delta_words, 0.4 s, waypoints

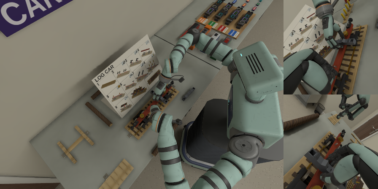R 68 777 422, 1 100 0, -67 0 -75, 25, tips 12 20 104, 19 58 106, 5 58 105. L 38 718 282, 0 100 0, 27 0 -96, 0, tips 18 -37 67, 15 -40 105, 5 -37 62. Base. Camera 1711, -4 87 49, 100 4 0

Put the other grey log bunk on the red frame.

R up 56 close 1t500501500i500500500m500500500 L right 0t500500501i500501500m500500500 B500500500
